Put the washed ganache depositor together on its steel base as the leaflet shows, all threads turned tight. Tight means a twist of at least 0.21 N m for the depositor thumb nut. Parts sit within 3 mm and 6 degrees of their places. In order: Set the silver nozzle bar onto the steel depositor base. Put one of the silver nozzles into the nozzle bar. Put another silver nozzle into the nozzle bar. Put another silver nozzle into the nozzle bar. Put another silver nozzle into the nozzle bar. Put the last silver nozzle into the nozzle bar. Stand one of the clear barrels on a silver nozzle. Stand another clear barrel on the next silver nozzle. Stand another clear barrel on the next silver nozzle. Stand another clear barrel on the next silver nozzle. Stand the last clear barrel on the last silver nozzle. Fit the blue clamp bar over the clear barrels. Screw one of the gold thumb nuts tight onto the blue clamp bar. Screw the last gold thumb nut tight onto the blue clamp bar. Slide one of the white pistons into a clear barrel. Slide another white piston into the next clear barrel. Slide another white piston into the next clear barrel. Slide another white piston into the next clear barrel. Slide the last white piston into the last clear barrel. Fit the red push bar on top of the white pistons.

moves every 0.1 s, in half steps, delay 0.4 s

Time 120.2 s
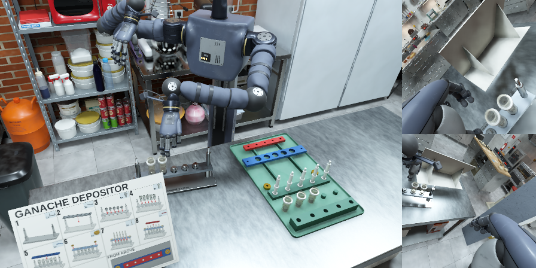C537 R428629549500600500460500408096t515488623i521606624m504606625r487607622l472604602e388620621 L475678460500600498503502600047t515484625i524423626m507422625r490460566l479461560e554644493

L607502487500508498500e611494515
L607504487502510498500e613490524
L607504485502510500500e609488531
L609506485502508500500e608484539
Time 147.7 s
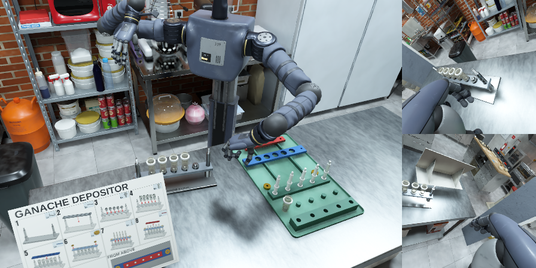C537 R429629549500600500460500408096t515488623i521606624m504606625r487607622l472604602e388620621 L541681448499600500591501457047t515485625i524422626m506422626r490460566l479461560e606640496

L594520467500468500500
L594520465500466500500
L586530466500470500500
L571548473500476500500
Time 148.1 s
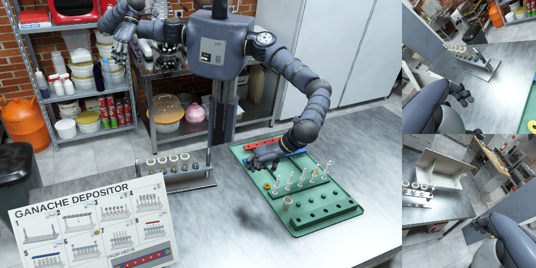C537 R429629549500600500460500408096t515488623i521606624m504606625r487607622l472604602e388620621 L562685440500600500598500482047t515485625i524422626m506422626r490460566l479461560e617639502

L547558482498484498500
L518558493498492498500
L502544500
hold
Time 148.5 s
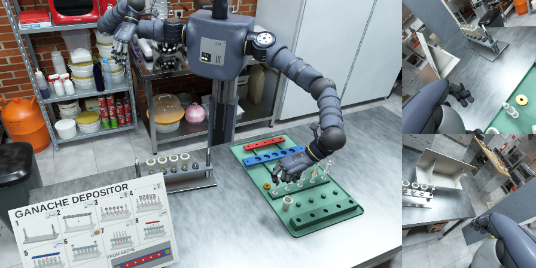C537 R429629549500600500460500408096t515488623i521606624m504606625r487607622l472604602e388620621 L582691433499600500600501505047t515485625i524422626m506422626r490460566l479461560e623640506

L498502500
hold
hold
L500520500e496500496
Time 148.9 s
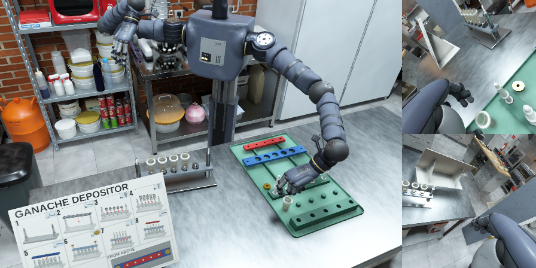C537 R429629549500600500460500408096t515488623i521606624m504606625r487607622l472604602e388620621 L586702431500600500599500511047t515485625i524422626m506422626r490460566l479461560e622644507

L500538500
L500542500
L500538500t500499500i500501500m500501500
L498530500t500494499i500504499m500503499
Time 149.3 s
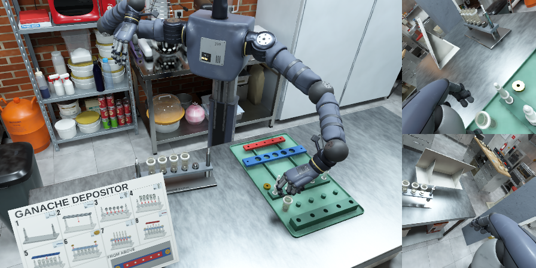C537 R429629549500600500460500408096t515488623i521606624m504606625r487607622l472604602e388620621 L586702431500600499599500511047t515485625i524422626m506422626r490460566l479461560e622644507

L500520500t500499500i500502500m500501500
L500510502t500499500
Li500499500
hold
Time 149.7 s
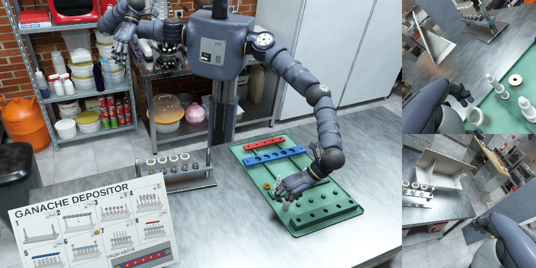C537 R429629549500600500460500408096t515488623i521606624m504606625r487607622l472604602e388620621 L586711431500600500599500511046t515484625i524423626m506423626r490460566l479461560e620646506

Lt500496500i500506500m500505500
Lt500495500i500505500
Lt500495500i500506500m500506500
Lt500496500i500506500m500506500
Lt500496500i500506500m500506500
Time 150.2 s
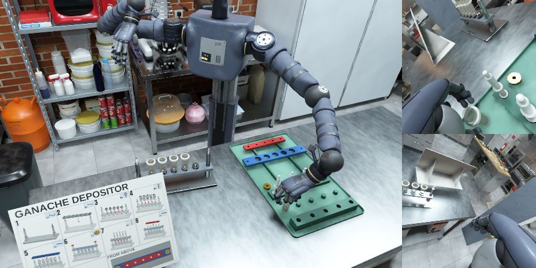C537 R429629549500600500460500408096t515488623i521606624m504606625r487607622l472604602e388620621 L586713431500600500599500511043t515482624i524424625m506424626r490460566l479461560e619648506

Lt500501500i500503500m500506500
Lt500496499m500502499
Lt501490498i499504499m500503498r500500499l500500498
Lt501483496i499506498m500504497r500500497
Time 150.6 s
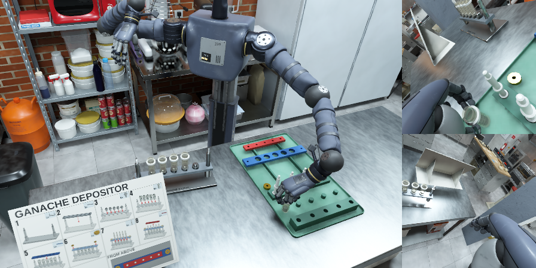C537 R429629549500600500460500408096t515488623i521606624m504606625r487607622l472604602e388620621 L586713431500600500599500511031t515477625i524431626m506431626r490460566l479461560e619648506

Li499507498m500506498l501500497
Lt501485497i499508498m500507498r500500497
Lr500500497l501499498
Ll501500498
